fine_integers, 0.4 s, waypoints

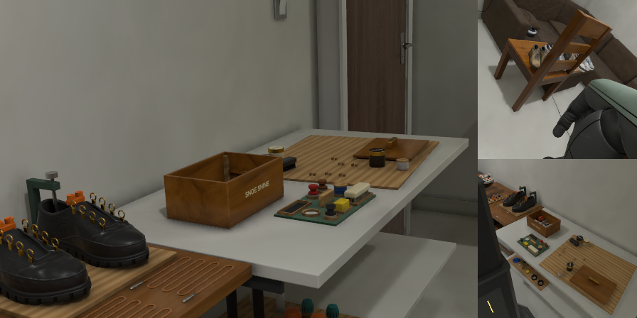R 595 168 154, -1 0 -100, 79 62 0, 18, tips 20 30 148, 20 83 150, 8 52 90, -13 49 79. Base. Camera 1424 307 481, -74 -63 -24, -64 77 -5
59487,16843,15385,-13709,-28181,-5,1795,1952,3041,14839,2039,8266,15046,778,5226,8967,-1338,4864,7949,0,0,0

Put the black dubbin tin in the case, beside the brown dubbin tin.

59211,16841,15575,-13731,-28217,-36,1784,1942,3028,14840,2025,8236,15039,743,5269,8991,-1337,4872,7950,874,1,-190
